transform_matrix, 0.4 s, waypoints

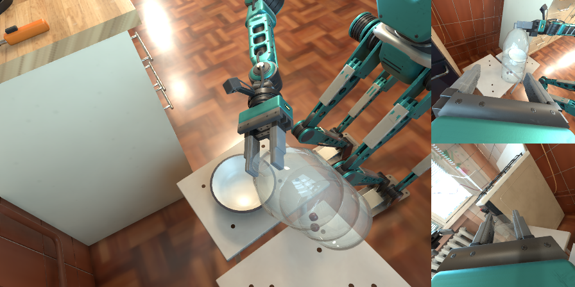R 564 172 805, 53 85 -3, 71 -46 -53, 41. L 353 441 853, 64 -59 -49, -68 -73 -1, 94. Camera 689 405 1244, -13 -58 -80, -89 43 -17
right matrix: 0.461 0.709 0.533 0.564 -0.265 -0.464 0.845 0.172 0.847 -0.531 -0.026 0.805; gripper: 0.041
left matrix: 0.353 -0.683 0.640 0.353 -0.338 -0.731 -0.593 0.441 0.872 -0.007 -0.489 0.853; gripper: 0.094

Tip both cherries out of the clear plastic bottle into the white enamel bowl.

right matrix: 0.672 0.494 0.551 0.566 -0.383 -0.405 0.830 0.115 0.633 -0.769 -0.083 0.752; gripper: 0.031
